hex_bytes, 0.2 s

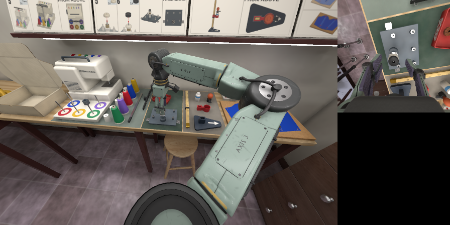R -35 401 460, 0 100 0, 29 0 96, 60. Camera 513, 0 69 72, 100 0 0

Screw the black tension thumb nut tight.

7F57B46E98008006447FC
